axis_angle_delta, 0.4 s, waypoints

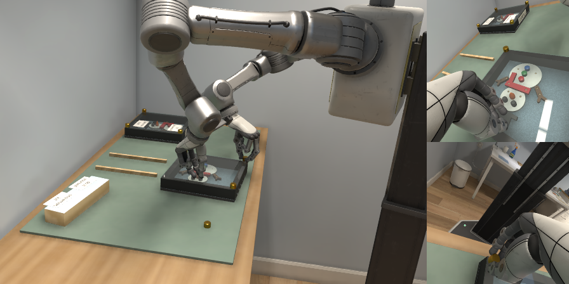R 405 -39 70, 0 0 -100, -100 0 0, 10, tips 16 38 134, 26 64 135, 7 63 135, -11 46 60. L 465 174 70, -21 -13 -97, -92 35 15, 5, tips 17 -40 135, 26 -61 136, 6 -61 135, -11 -43 71. Base. Camera -134 1256 635, 43 -83 -35, -88 -48 6

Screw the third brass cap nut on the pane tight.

right position: 0.0 -0.2 -0.1; rotation: 0.00 0.00 -1.00 52.1; gripper: 0.0; thumb: 0.0 1.8 -0.7; index: -0.2 -1.1 -0.4; middle: 0.0 -0.9 -0.4; ring: 0.0 0.0 0.0
left position: 0.0 -0.1 -0.7; rotation: -0.69 0.64 -0.33 0.4; gripper: 2.0; thumb: 0.0 0.0 0.0; index: 0.0 0.0 0.0; middle: 0.3 -3.0 0.8; ring: 0.0 0.0 0.0
base: 0.0 0.0 0.0
